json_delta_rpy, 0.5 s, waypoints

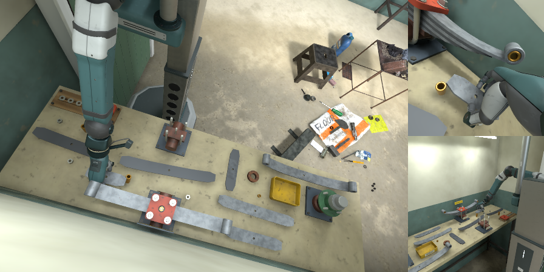R 5 652 48, -5 0 -100, 1 100 0, 25, tips 16 19 108, 19 74 108, 6 45 63. Base. Camera -218 740 866, -10 -41 -91, -95 -24 21

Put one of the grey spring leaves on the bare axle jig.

{"arm": {"position": {"x": -1.8, "y": -99.4, "z": 48.4}, "rotation": {"roll": -0.1, "pitch": 0.5, "yaw": 0.0}, "grip": 0.10, "thumb": {"thumb_x": 1.9, "thumb_y": 21.9, "thumb_z": -8.6}, "index": {"index_x": 2.0, "index_y": -19.7, "index_z": -9.0}, "middle": {"middle_x": 0.0, "middle_y": 0.2, "middle_z": -0.2}}, "base": {"forward": -0.1, "left": 0.0, "turn_left": 0.0}}
